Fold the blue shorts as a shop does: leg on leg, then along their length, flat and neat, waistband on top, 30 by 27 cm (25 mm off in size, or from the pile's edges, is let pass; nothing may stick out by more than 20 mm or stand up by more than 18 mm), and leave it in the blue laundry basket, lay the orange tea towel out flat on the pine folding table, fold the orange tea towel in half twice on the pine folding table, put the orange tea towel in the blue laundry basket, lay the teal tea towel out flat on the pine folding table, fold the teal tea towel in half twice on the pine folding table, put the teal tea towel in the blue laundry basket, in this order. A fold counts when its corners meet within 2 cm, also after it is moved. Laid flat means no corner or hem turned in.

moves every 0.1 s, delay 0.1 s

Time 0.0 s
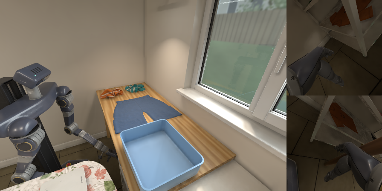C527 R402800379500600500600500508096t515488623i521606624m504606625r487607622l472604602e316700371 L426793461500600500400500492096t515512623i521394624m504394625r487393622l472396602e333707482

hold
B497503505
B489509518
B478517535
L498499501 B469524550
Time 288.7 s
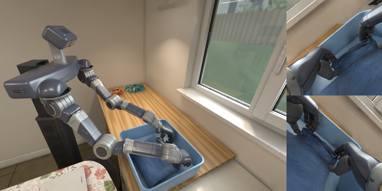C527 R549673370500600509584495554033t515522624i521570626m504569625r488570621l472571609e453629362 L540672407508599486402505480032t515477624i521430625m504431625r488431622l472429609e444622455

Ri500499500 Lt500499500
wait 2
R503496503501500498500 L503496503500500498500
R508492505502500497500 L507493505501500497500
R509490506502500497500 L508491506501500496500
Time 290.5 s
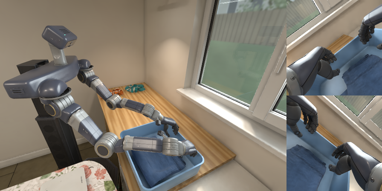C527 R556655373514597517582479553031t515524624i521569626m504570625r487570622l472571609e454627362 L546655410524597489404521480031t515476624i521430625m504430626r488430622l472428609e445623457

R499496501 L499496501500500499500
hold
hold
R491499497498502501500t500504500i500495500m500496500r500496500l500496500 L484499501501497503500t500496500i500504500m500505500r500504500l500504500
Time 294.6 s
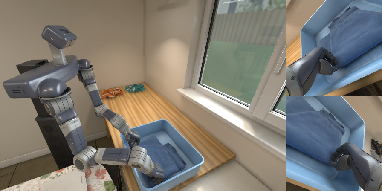C527 R509675348484598493589518541004t515537624i521556625m504556625r487557622l472559609e427647358 L482675399484598493411482459004t515462625i521443625m504444625r488443622l473441609e421640453

R496515499 L497515500
R497512499 L497512500
Ri500502501m500501501
R499504499t499500500 Li501496502
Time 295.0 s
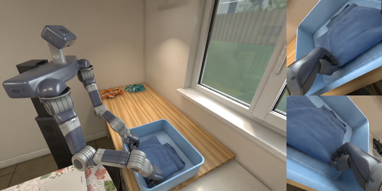C527 R508679348485599493590517541002t516537624i521554624m504555624r487557622l472559609e425648359 L481679399485599492410483459002t515463625i521447624m504445624r488443622l473441609e419641453

R499504499 Lm500498501
R498505499i501504501 Li501495503
Ri501505502m500502502 Lt500499499i500494503m500498502
Rm500503502 L498506501i500493503m500497502
Ri500506502 L498507501i500492502
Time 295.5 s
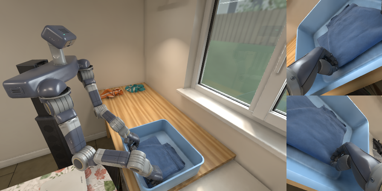C527 R508679348485599493590517541002t515538624i521554625m504555625r487557622l472559609e425648359 L481679398485599492410483459002t515463624i521447625m504444625r488443622l473441609e419641453

Li501491502
Rm499503501
Ri500507502 Lt500499500i501490503
hold
Li501489503
Rt500499501i501508502m500503502 Lm500497501
R499506499 L499507502
Lt499499500i501488503
hold
Ri501508503
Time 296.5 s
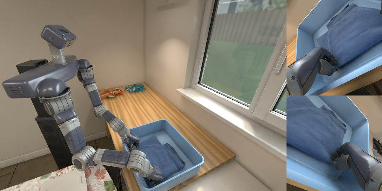C527 R508679348485599493590517541004t515537625i521555625m504556625r487557622l472559609e425648359 L481679398485599492410483459003t515462624i521445625m504443625r488443622l473441609e419641453

R499498500m500504501 L501500503i500488503m499498502
R501487501t500499499i500508502 L503488505t500500501
R502482503t500500499i500506501 L504478506i500490502
R500482505i500503500m500499499 L503471506501500499500t500501500i500496500m500501499
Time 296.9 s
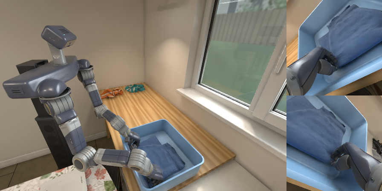C527 R509675348484598493589518541009t515537624i521562627m504560626r487557622l472559609e426647358 L482674400484598493411482459009t515462625i521435628m503441627r488443622l473441609e421641453

R496486506i500496499m500497499 L502469508501500497500i500502499m501502498
R495489506i500494498 L502470509501500497500i500508498
R496492506i500494499 L503472509501500497500i500509498
R496495507 L503473510501500497500i500507499
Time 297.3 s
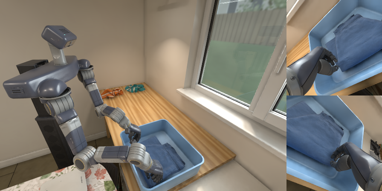C527 R508670351484598493590517541005t515537624i521558626m504557625r487557622l472559609e427647358 L484661403488599494410487459006t515462624i521440626m504443625r488443622l473441609e423639452

R495497507 L501476512502500498500
R495498507 L499478514502500498500
R495499508 L498480518501500497500
R495500509 L498482522501500497500
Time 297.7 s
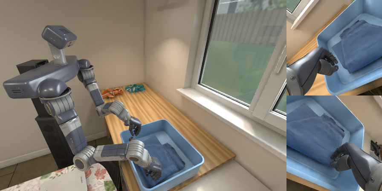C527 R506669353484598493590518541005t515537624i521557626m504557625r487557622l472559609e426647359 L485652408492600496410491458004t515462624i521444626m504443625r488443622l473441609e424638453

R495499509 L497484525502500497500
R494499508 L497485527
R494500508 L496486527501500498500
R495500508 L496488526501500498500
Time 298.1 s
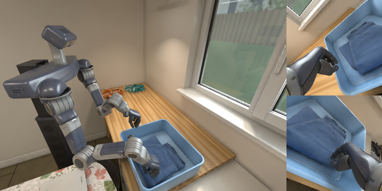C527 R504669357484598493590518541005t515537624i521557626m504557625r487557622l472559609e424649361 L484645419495600498409495458004t515462624i521444626m504443625r488443622l473441609e425640457

R495501507 L496489526501500498500e495506506
R495503507 L496490527501500498500e490507501
R495504507 L495491527501500498500e489506500
R495504507 L494493528e491506503
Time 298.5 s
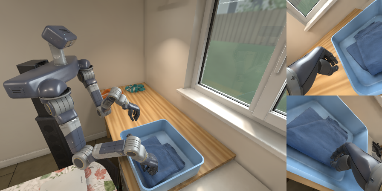C527 R502671360484598493590518541005t515537624i521557626m504557625r487557622l472559609e422650363 L483640432499600499409499458004t515462624i521444626m504443625r488443622l473441609e421644460

R496503505 L496495521501500499500e494504503
L498498510
hold
hold
